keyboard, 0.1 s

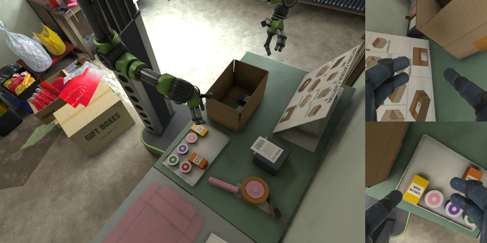R -51 825 552, 22 96 -14, -11 -12 -99, 62, tips 0 -40 145, 12 39 147, -12 39 146. L 316 801 875, -17 43 -89, -46 76 46, 44, tips 0 31 145, 12 -29 146, -12 -30 146. Base. Camera 1007, -14 84 53, 99 16 0

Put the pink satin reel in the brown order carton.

R> a13 f24 s4 q4 j2
